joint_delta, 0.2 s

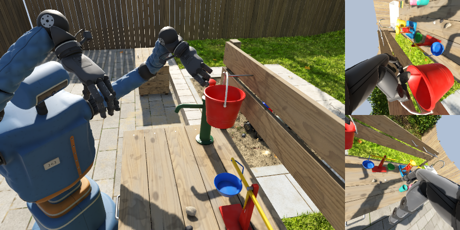R joints 156 -4 -77 44 -89 108 -131, 535 13 1266, 0 0 -100, 100 0 0, 96, tips 17 -13 122, 29 106 123, 6 107 125, -18 107 121. L joints 144 46 -82 70 77 -82 -41, 673 405 1233, 52 58 -63, -71 70 6, 17, tips 17 -21 108, 26 -65 109, 6 -45 64, -14 -43 56. Torso joints 172. Camera 1017 -299 1568, -49 68 -54, 81 59 0

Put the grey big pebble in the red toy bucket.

R500501500501500500500500 L465536505504503539448498t500500499i500503498m500501503r500501503
